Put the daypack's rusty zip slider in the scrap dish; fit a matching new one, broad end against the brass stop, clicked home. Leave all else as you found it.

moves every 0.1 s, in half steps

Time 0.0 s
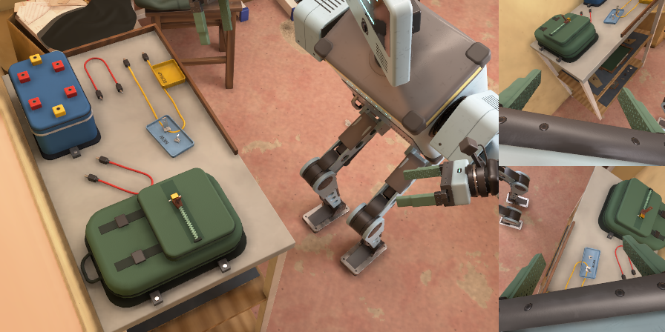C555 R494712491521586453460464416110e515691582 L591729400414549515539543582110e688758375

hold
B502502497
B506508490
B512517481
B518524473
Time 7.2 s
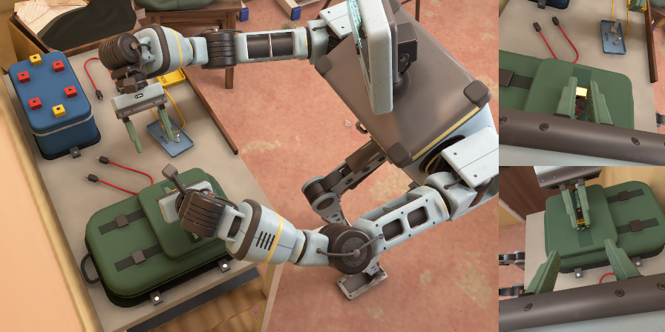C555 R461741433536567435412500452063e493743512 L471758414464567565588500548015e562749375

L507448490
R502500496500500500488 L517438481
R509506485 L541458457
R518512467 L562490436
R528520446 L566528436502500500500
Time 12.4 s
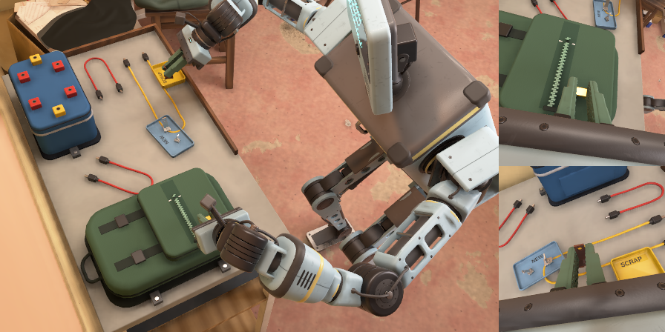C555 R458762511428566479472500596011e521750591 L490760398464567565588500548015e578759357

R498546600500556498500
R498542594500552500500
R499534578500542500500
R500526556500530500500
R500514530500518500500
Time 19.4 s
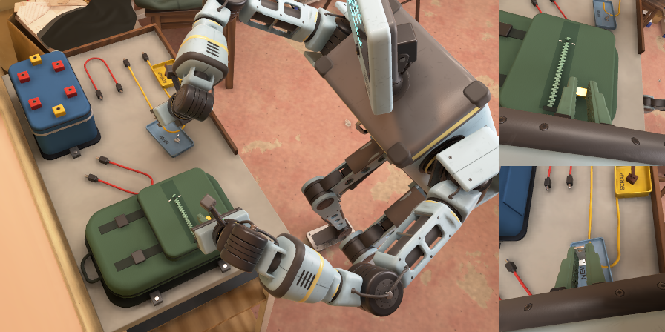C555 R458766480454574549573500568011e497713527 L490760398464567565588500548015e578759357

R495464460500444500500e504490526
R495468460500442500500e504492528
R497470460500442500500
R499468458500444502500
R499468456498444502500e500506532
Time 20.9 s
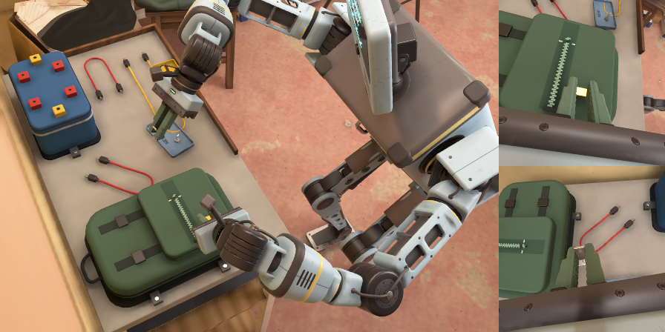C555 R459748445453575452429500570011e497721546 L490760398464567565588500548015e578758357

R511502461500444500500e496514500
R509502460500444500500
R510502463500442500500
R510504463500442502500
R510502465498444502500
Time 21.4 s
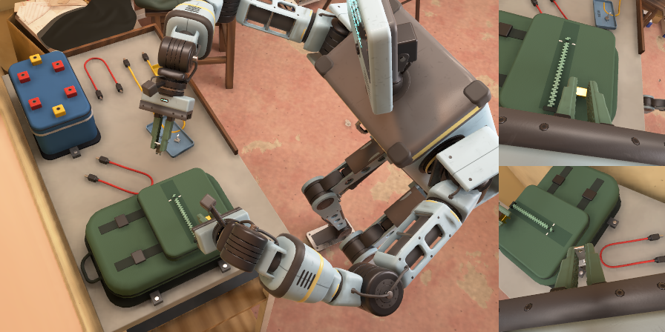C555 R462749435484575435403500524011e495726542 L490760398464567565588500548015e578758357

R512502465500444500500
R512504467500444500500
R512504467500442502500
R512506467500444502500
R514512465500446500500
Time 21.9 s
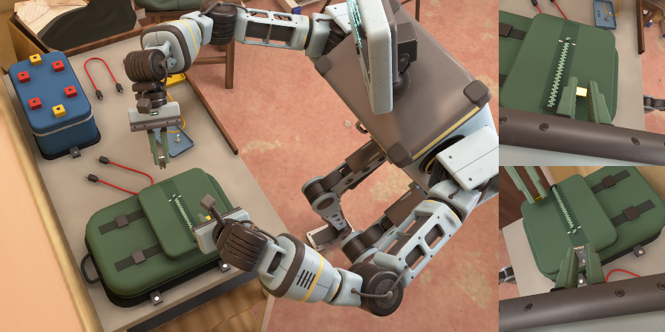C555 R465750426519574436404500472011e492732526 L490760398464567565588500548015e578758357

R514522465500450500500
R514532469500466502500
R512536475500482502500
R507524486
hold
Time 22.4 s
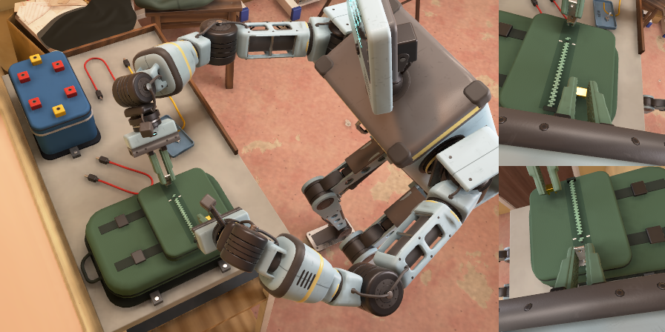C555 R468757419533574442413500451011e493736512 L490760398464567565588500548015e578758357

hold
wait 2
R502508494
R507518488
R509516485
R509506487
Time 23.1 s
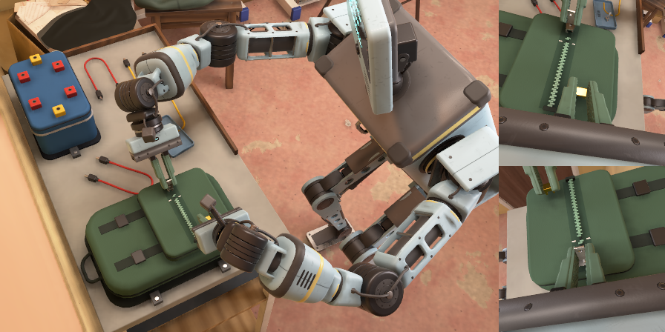C555 R469759417533574442413500451011e493737511 L490760398464567565588500548015e578758357

R507500488
R507500488
hold
hold
hold
R500502496
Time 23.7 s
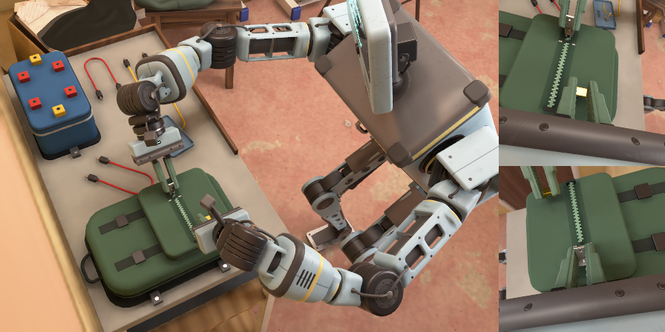C555 R470759415532575442413500451011e494737510 L490760398464567565588500548015e578758357

R496504496
R494504494
R494502496
hold
hold
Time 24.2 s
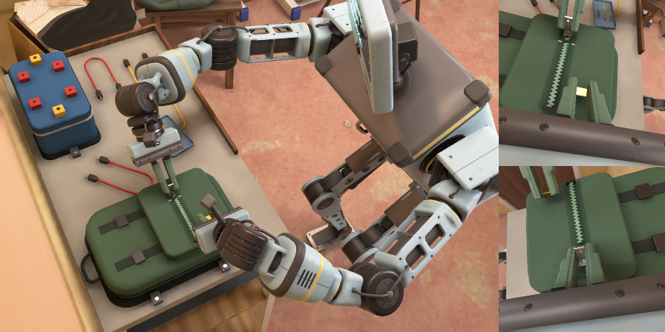C555 R470759415534575443413501450011e494737508 L490759398464567565588500548015e578758357

R498502496
R502502498
R504502498
hold
hold
R504502500
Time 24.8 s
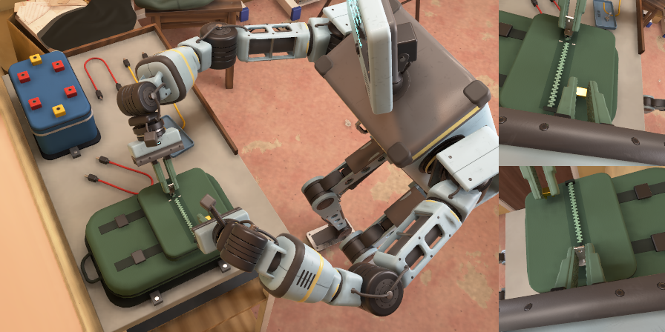C555 R470759415532575442413500451011e493737510 L490760398464567565588500548015e578758357

R506502502
R508502503
R506502502
hold
hold
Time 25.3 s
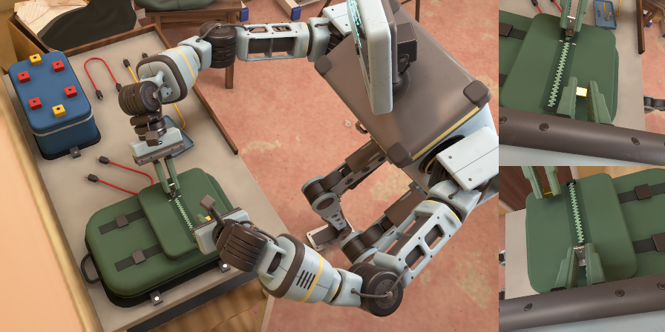C555 R471759415532574441412499452011e493737511 L490760398464567565588500548015e578758357

R502502498
R500502496
hold
R498502498
hold
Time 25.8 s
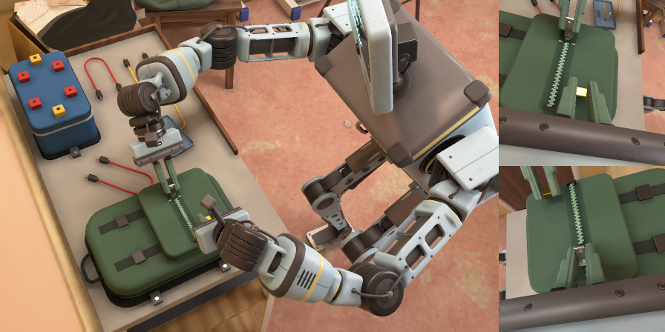C555 R471759415533574442413500451011e494737509 L490760398464567565588500548015e578758357

hold
R502500496496500498500
R505500490494500498500
R509500485494500498500
R511500479
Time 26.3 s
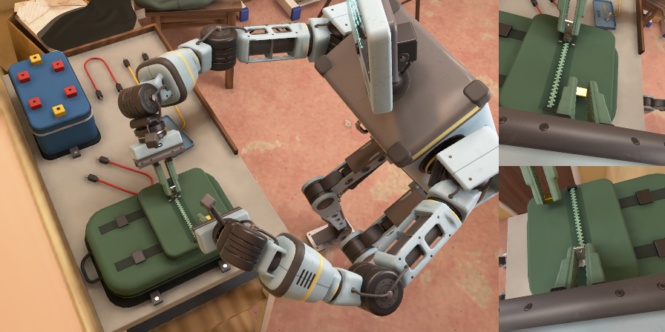C555 R472759413534572439413500451011e493738509 L490760398464567565588500548015e578758357

R514500477
R511500479
R509500481
R509500483
hold
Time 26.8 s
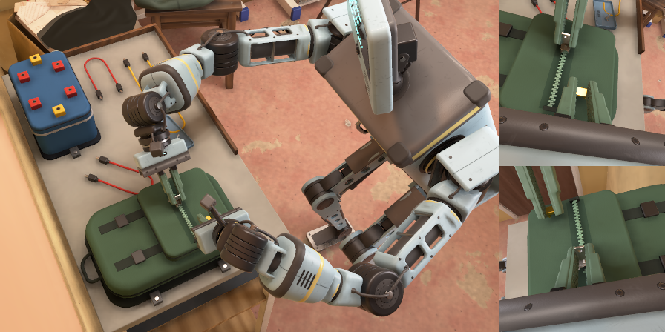C555 R475759407534572439413500451011e494738505 L490760398464567565588500548015e578758357

hold
hold
hold
R500500500500500500523
hold
hold
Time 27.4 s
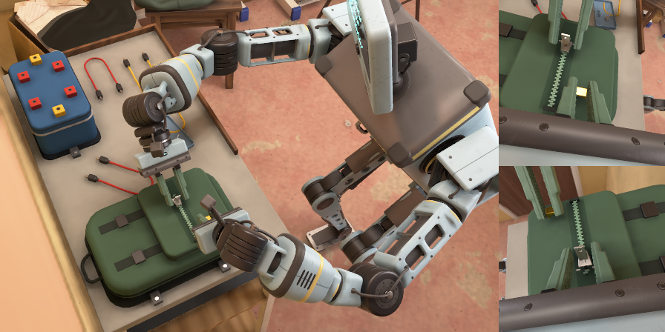C555 R475759408534572439413500451033e494738505 L490760398464567565588500548015e578758357

hold
R500496500
R498482504
R493466512 L498498500
R484456527 L490484505
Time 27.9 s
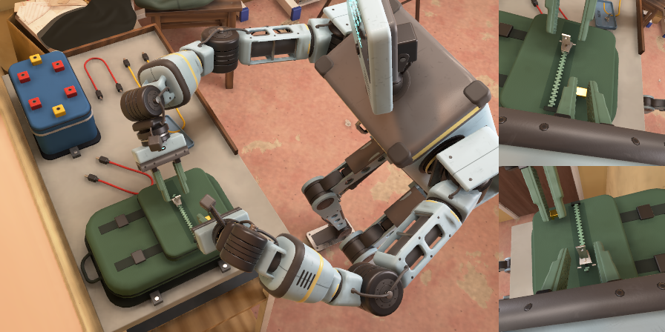C555 R474754409534572439413500451034e495736505 L489759398464567565587500548015e578758357

R475452544e497466522 L475468514
R466458562e494470534 L458454527
R459470574e493488540 L445450539
R457478573e494490538 L436468554
R462480568e496492532 L436496562
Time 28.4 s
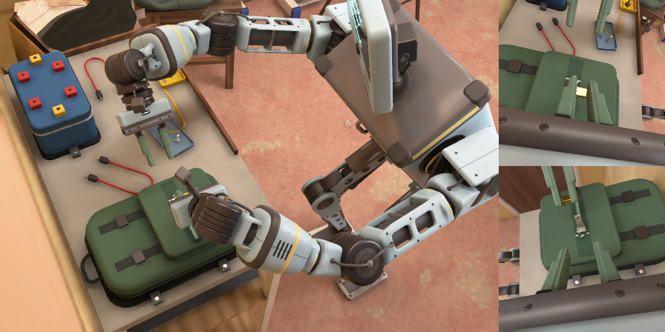C555 R464745427534572439413500451034e493730514 L476750408465567565588499548015e567747369

R471484552e498496524 L451526551500500500500
R480488537 L470538534
R489496519 L485550521
L491544511
L496532506
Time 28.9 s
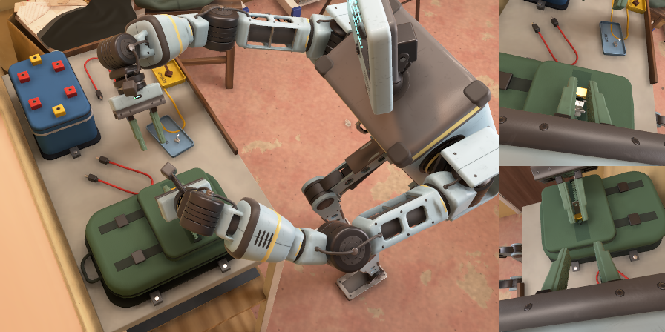C555 R460743434534572439413500451034e493730518 L470760415465567565588500548015e562749377

L500520500
L504508494
L507504490
L505506492
L500512496
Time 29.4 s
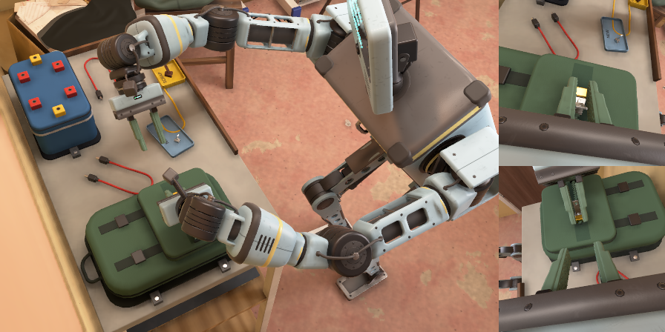C555 R460743434534572439413500451034e493730518 L471762414464567565588500548015e563751375

hold
L500504500
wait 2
L500512500
L500520502
L500528502
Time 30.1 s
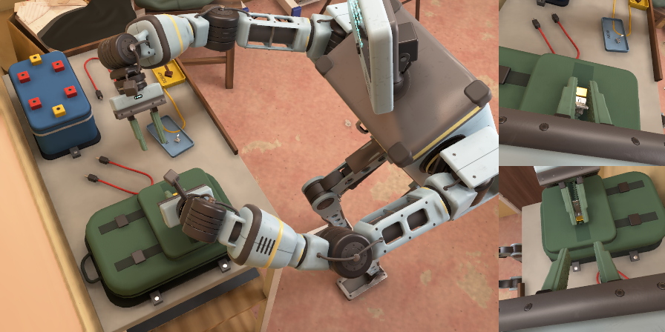C555 R460743434534572439413500451034e493729518 L471763414463566566588501548015e563752375

R498502500 L500534502
L500536502
hold
L500524502
L500516500
L500506500
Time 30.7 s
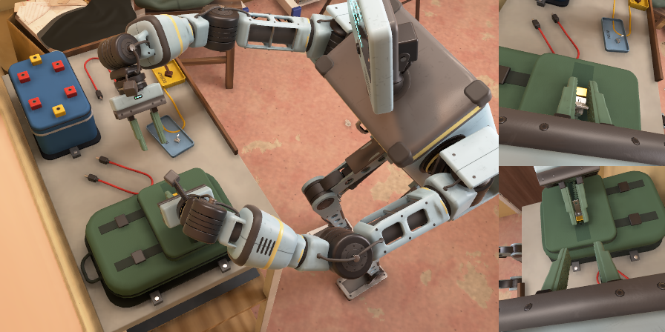C555 R460743434534572439413500451034e493730518 L471763414463566566588501548015e563753375

L500498500
L500496500
hold
hold
hold
L500498500500500500519
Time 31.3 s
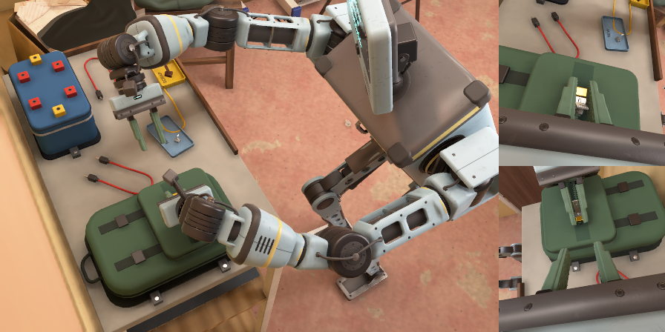C555 R460743434534572439413500451034e493730518 L471763414464567565588500548015e563752375

hold
hold
hold
L500500500
L502484500
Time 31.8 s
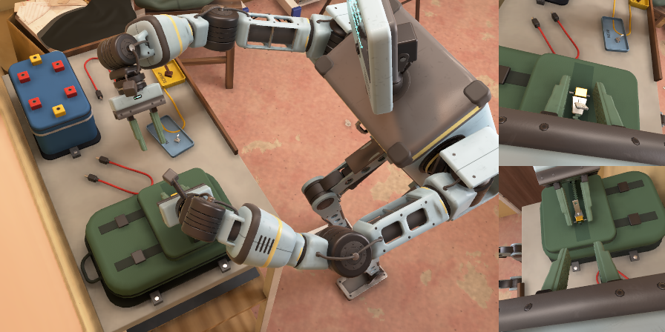C555 R460743434534572439413500451034e493730518 L470763414464567565588500548034e563752375

L502462498
L505440490
L511428481
L523434461
L530448446
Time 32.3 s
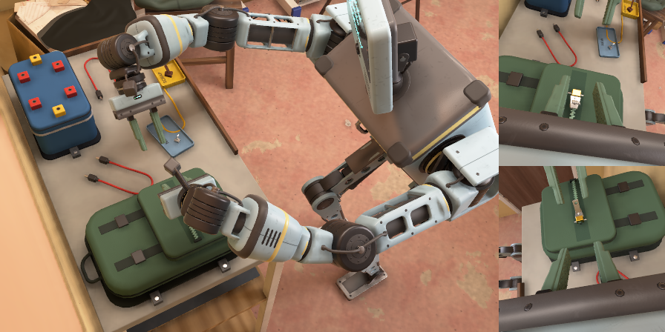C555 R460743434534572439413500451034e493730518 L473748410464567565588500548034e563743374

L527464448
L521474461
L511488479
hold
hold
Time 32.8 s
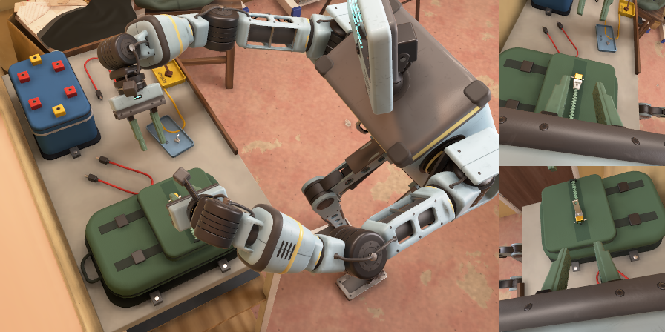C555 R460743434534572439413500451034e493730518 L478742401464567565588500548034e566740369

hold
hold
hold
hold
hold
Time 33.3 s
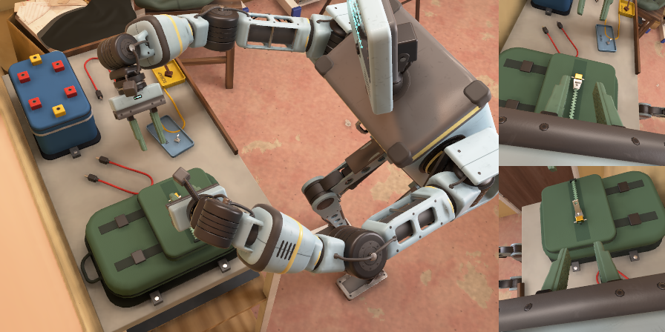C555 R460743434534572439413500451034e493730518 L478742401464567565588500548034e566740369

hold
hold
hold
hold
hold
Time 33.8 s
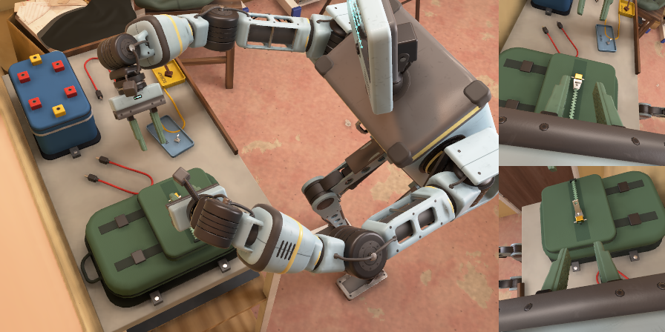C555 R460743434534572439413500451034e493730518 L478742401464567565588500548034e566740369

done
